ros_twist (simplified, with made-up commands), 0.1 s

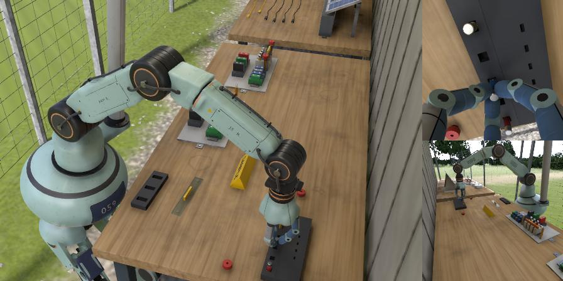R 593 54 53, 1 0 -100, 85 -52 0, 5, tips 0 -9 146, 10 5 146, -9 5 146. Base. Camera 895 -664 935, -46 65 -60, 82 57 0

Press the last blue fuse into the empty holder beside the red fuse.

twist: {linear: {x: 0.000, y: 0.000, z: 0.025}, angular: {x: 0.00, y: 0.01, z: -1.16}}
gripper: {position: 0.000}
thumb: {thumb_x: 0.000, thumb_y: 0.000, thumb_z: 0.000}
index: {index_x: 0.000, index_y: 0.000, index_z: 0.000}
middle: {middle_x: 0.000, middle_y: 0.000, middle_z: 0.000}
cmd_vel: {linear: {x: 0.000, y: 0.000}, angular: {z: 0.00}}
